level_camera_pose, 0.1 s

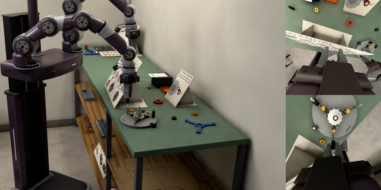R -53 634 1747, -1 100 0, -45 0 -89, 15. L -39 458 2035, 11 99 2, 32 -2 -95, 32. Base. Camera 756, 1 34 94, 100 -4 0
R487659687499600500455500411015 L490614759511599502532498405032 B500500500

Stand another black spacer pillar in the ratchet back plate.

R487660687500600501455500411009 L493614775512599504532500405032
